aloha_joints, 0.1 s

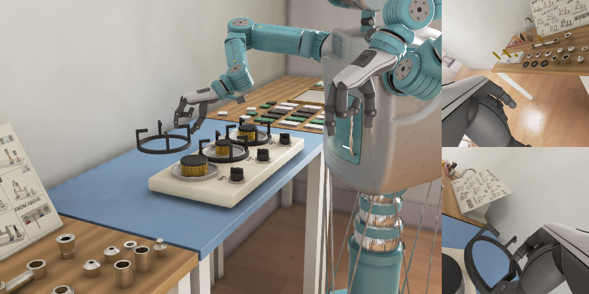R joints 110 44 -115 123 21 -72 103, 570 -170 165, 42 -1 -91, 91 -2 42, 21, tips 16 21 124, 16 70 125, 7 44 63. L joints 34 139 -27 115 122 -43 17, 390 489 343, 0 0 -100, -97 -24 0, 48, tips 15 -3 124, 15 -90 126, 6 -43 74. Torso joints 264. Base. Camera 858 1334 628, -24 -91 -33, -97 26 -2
[0.600, 2.430, -0.468, 2.007, 2.134, -0.756, 0.302, 0.50, 0.015, -0.003, 0.124, 0.015, -0.090, 0.126, 0.006, -0.043, 0.074, 1.917, 0.772, -2.014, 2.153, 0.364, -1.254, 1.790, 0.22, 0.016, 0.021, 0.124, 0.016, 0.070, 0.125, 0.007, 0.044, 0.063, 0.264, 0.000, 0.000, 0.000]

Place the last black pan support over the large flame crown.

[0.604, 2.430, -0.470, 2.008, 2.135, -0.756, 0.302, 0.51, 0.015, -0.003, 0.124, 0.015, -0.090, 0.126, 0.006, -0.044, 0.074, 1.901, 0.683, -2.002, 2.260, 0.349, -1.416, 1.876, 0.06, 0.017, 0.036, 0.121, 0.017, 0.055, 0.121, 0.007, 0.045, 0.063, 0.263, 0.000, 0.000, 0.000]
